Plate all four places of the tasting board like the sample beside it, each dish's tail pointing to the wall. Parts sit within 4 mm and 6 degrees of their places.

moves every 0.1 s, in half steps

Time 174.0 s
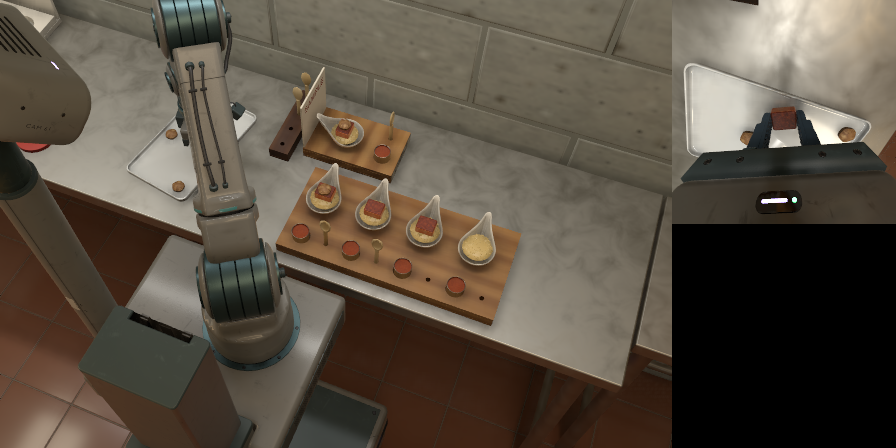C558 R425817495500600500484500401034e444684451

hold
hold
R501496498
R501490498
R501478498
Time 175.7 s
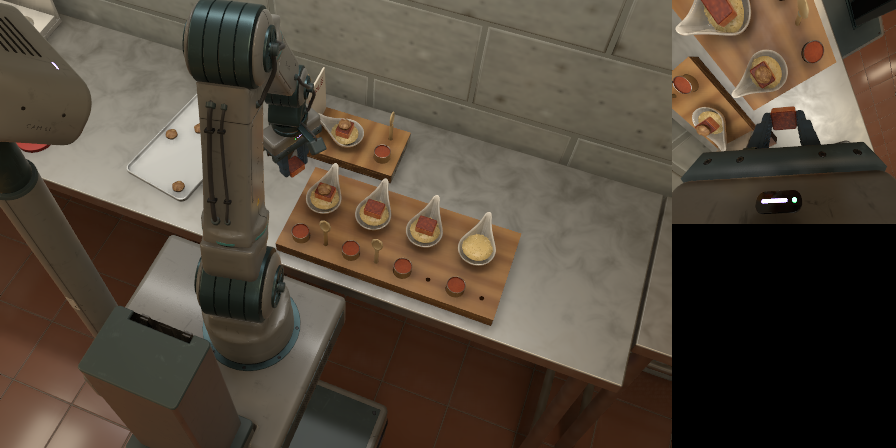C558 R476789462499600501422500437034e465658414

R616490440498544499500
R617496443498542499500
R617498447498542499500
R617500447498544499500
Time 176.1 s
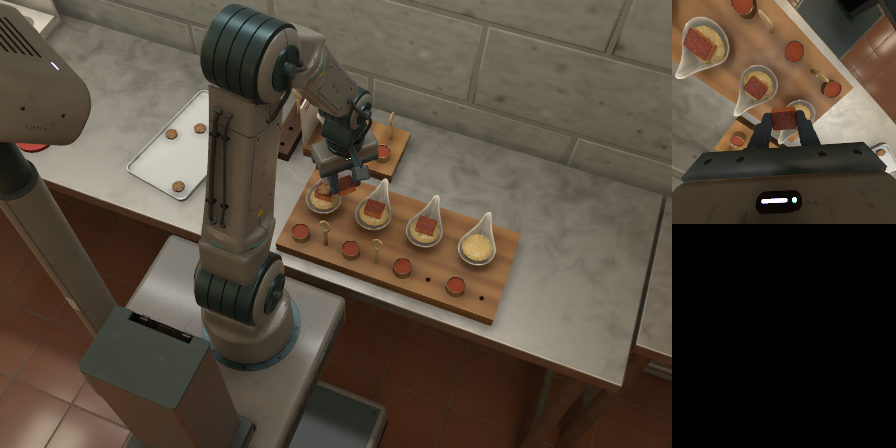C558 R501788450499600500406499465034e472657408

R618500450499544497500
R620500452501544498500e535510509
R621500453500544500500
R623500456498544499500
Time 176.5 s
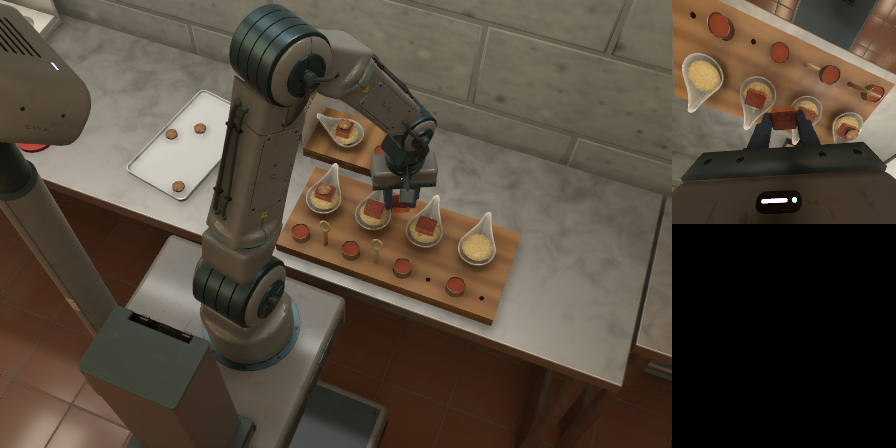C558 R527788440499600500400499497034e480659409

R622502458499544497500
R618508462501542498500
R613518465500540500500
R599534472498534499500
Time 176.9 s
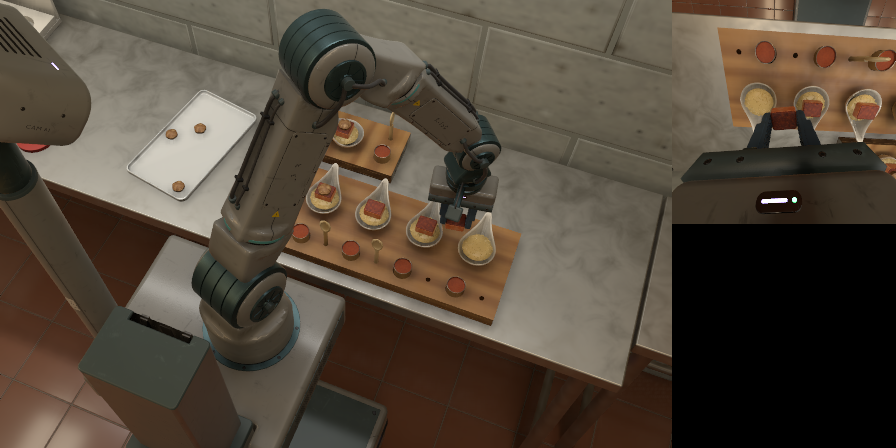C558 R552791432499600500404499528034e494665414

R577546479499526497500
R547544489501516498500
R526536493501510498500
R511522498
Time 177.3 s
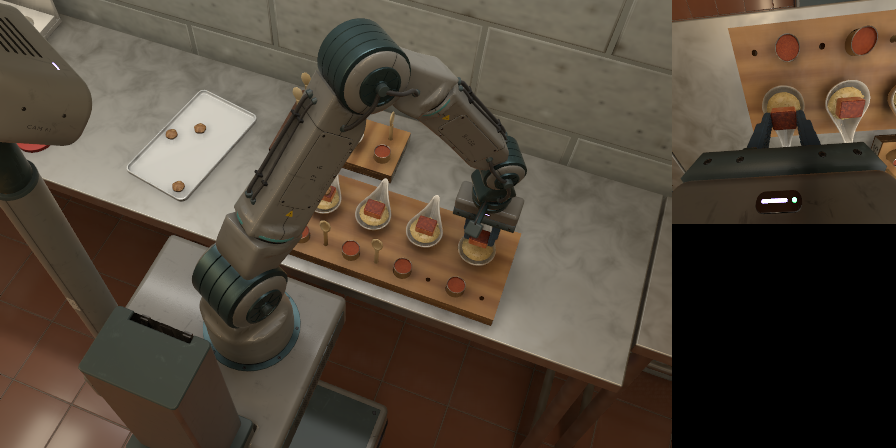C558 R561800430500600500408500539034e505673418

R502510501
hold
R498502499
hold
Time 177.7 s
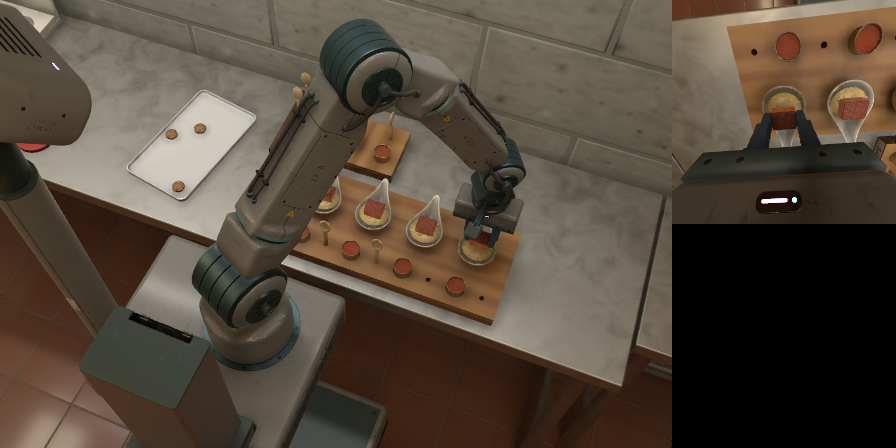C558 R561800430500600500408500538034e506674418

hold
hold
R500506500
R500512500
R500516500
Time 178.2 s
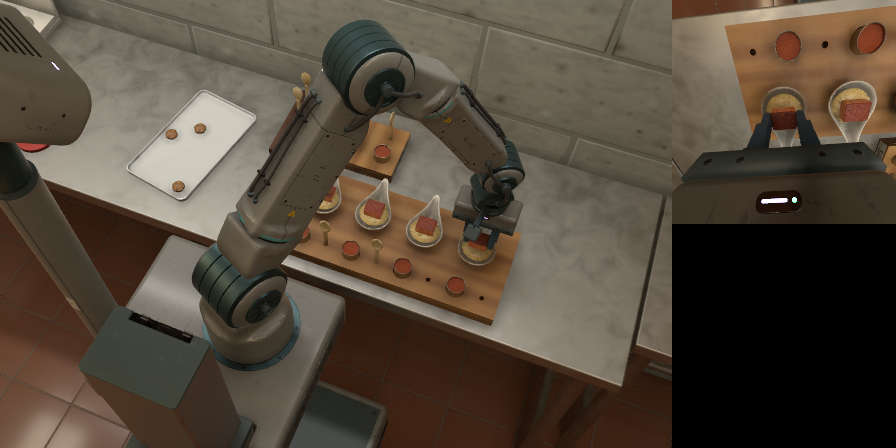C558 R561802430500600500408501538034e507674419

R500514500
R498510499
R498506499
R500504500
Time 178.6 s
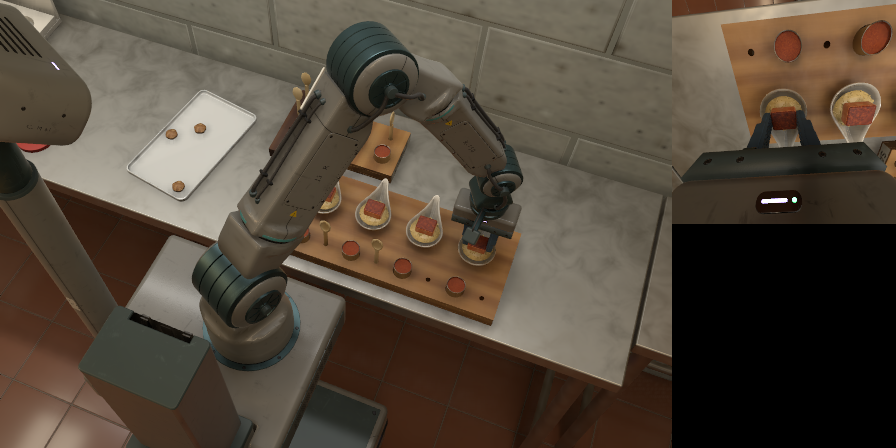C558 R561804430500600500408500538034e508675419

hold
hold
R500502500500500500514
hold
hold
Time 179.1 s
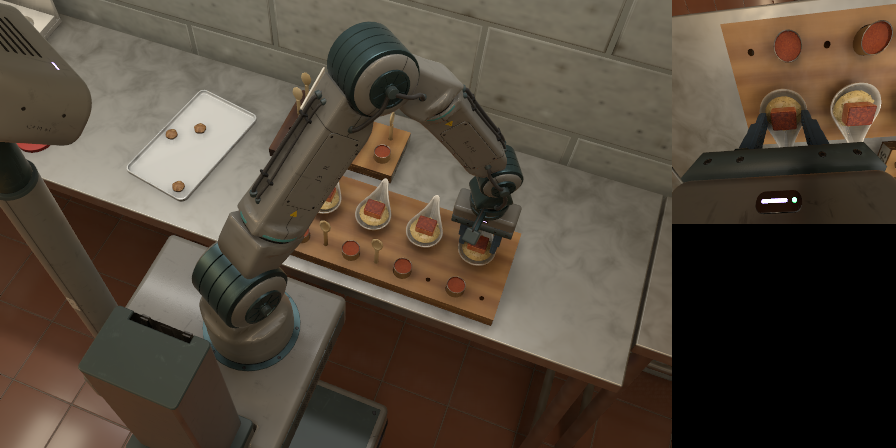C558 R561804430500600500408500538048e508675419

hold
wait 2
R502490501
R500480500
R492462503500498500500
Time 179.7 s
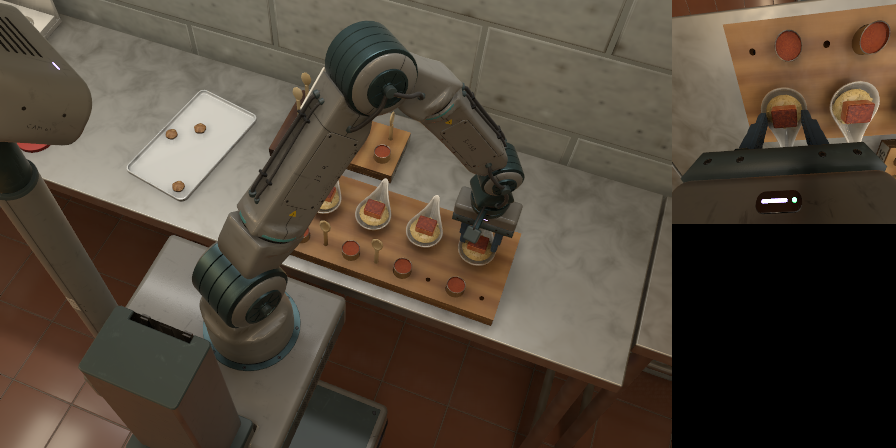C558 R561802430500600500408500538048e507674419

R479450509500496500500
R455452521500488500500
R428466536500482500500
R404484548499476502500
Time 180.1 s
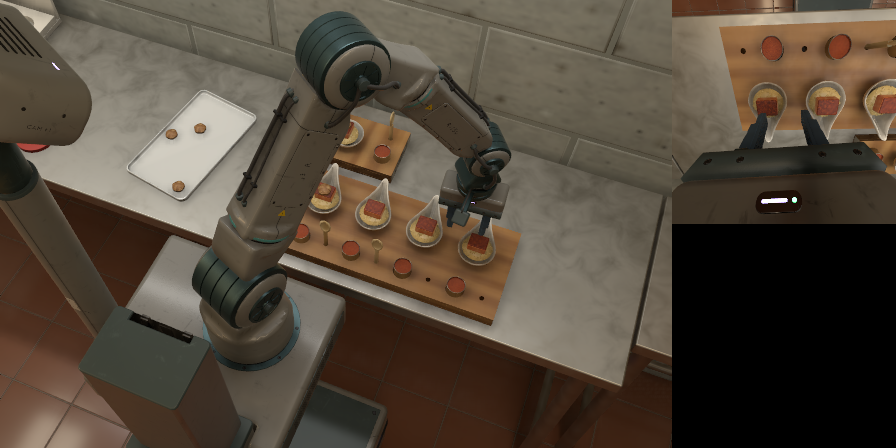C558 R552793434501600500405501531048e497668416

R390496556499472502500
R385500558500470500500
R385500558500470500494
R383500557500470500500
